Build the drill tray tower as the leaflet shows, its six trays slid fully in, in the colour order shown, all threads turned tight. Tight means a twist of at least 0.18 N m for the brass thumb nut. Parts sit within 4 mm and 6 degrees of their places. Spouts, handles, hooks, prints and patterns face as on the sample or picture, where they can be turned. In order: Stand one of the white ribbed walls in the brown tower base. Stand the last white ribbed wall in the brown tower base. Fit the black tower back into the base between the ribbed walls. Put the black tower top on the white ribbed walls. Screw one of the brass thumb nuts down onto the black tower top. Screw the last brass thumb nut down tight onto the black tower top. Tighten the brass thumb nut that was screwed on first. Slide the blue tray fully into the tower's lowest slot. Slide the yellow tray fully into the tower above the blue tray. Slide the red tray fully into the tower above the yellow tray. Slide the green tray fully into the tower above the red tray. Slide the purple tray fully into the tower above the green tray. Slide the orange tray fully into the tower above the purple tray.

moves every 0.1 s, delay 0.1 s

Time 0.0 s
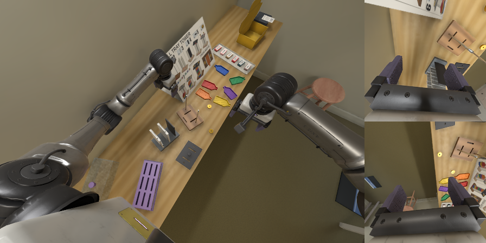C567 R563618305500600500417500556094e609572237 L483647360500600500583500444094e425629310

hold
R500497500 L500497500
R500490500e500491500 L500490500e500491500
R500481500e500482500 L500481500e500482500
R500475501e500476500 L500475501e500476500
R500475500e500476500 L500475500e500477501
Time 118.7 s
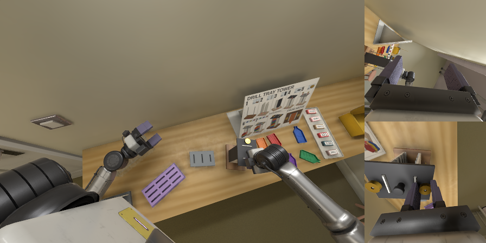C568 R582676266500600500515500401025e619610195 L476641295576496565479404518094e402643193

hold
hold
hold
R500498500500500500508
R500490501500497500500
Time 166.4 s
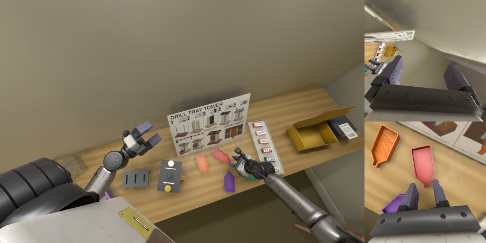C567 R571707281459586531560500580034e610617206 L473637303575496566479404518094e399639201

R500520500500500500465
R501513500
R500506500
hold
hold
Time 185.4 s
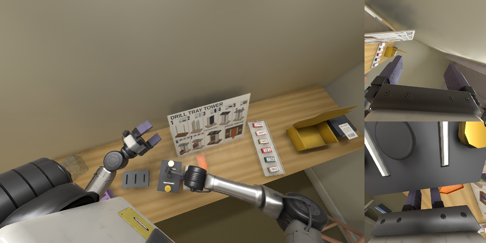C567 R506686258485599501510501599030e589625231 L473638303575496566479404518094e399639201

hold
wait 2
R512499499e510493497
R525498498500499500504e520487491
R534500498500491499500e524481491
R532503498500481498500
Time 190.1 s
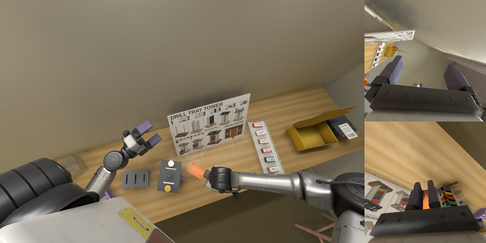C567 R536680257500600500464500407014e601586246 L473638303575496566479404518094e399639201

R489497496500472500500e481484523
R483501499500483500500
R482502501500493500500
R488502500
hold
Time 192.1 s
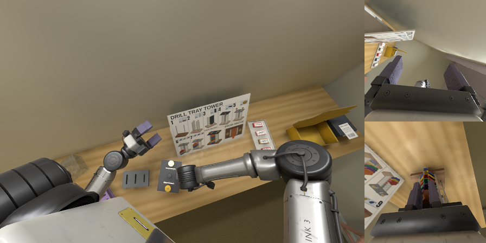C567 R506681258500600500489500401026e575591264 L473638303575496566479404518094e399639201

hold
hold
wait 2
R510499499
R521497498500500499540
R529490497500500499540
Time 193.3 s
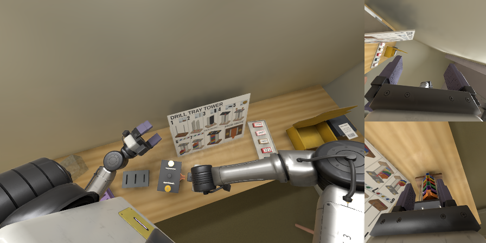C567 R518664257500600500489500401059e587574260 L473638303575496566479404518094e399639201

R500465500500500500535
R500475500
R499487500
hold
R500500500
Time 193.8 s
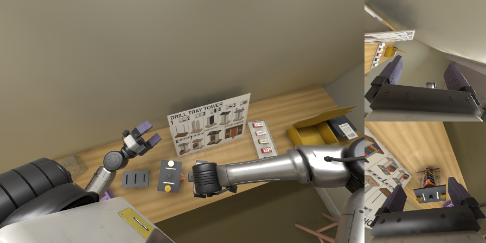C567 R518652257500600500489500401094e588564259 L473638303575496566479404518094e399639201

hold
hold
hold
hold
hold
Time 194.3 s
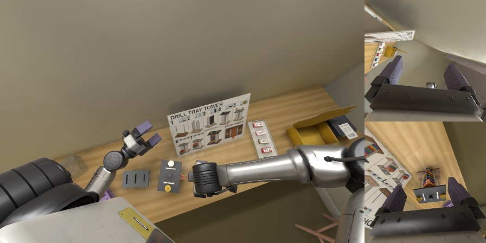C567 R518652257500600500489500401094e588564259 L473638303575496566479404518094e399639201

hold
hold
hold
hold
hold
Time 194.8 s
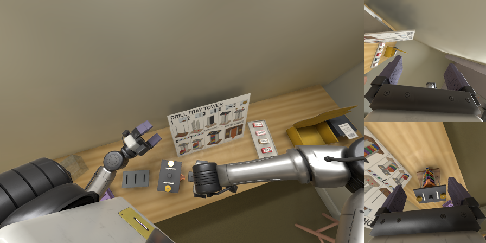C567 R518652257500600500489500401094e588564259 L473638303575496566479404518094e399639201

done
